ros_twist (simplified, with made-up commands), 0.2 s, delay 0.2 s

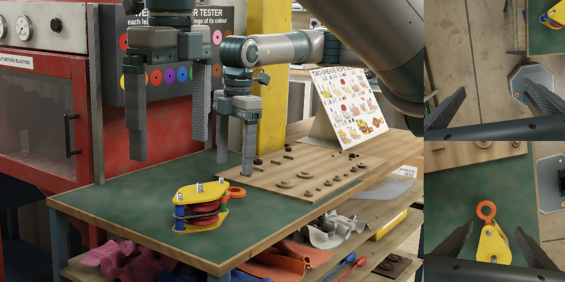R 567 1 120, 1 1 -100, -93 37 -1, 92. L 409 418 282, 0 0 -100, 0 -100 0, 128. Base. Camera -68 985 474, 56 -79 -25, -81 -58 2

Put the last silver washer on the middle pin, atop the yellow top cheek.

right_twist: {linear: {x: -0.063, y: -0.254, z: -0.003}, angular: {x: -0.01, y: 0.00, z: -0.56}}
right_gripper: {position: 0.082}
left_twist: {linear: {x: 0.000, y: 0.000, z: 0.000}, angular: {x: 0.00, y: 0.00, z: 0.00}}
left_gripper: {position: 0.128}
cmd_vel: {linear: {x: 0.000, y: 0.000}, angular: {z: 0.00}}
